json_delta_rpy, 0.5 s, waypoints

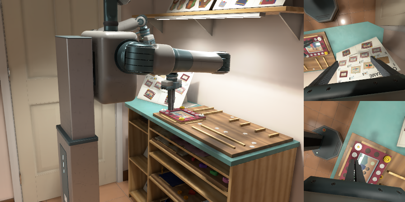R 469 138 69, 0 0 -100, 97 26 0, 3. L 525 466 313, 30 -1 -96, 1 100 0, 128. Base. Camera -429 -1198 524, 48 84 -25, 87 -50 2

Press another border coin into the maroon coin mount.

{"right": {"position": {"x": 46.8, "y": -121.3, "z": 7.6}, "rotation": {"roll": 0.1, "pitch": 0.0, "yaw": 0.2}, "grip": 0.24}, "left": {"position": {"x": -0.4, "y": -0.8, "z": 0.5}, "rotation": {"roll": 0.1, "pitch": 0.0, "yaw": 0.0}}, "base": {"forward": -0.4, "left": -0.3, "turn_left": 0.0}}
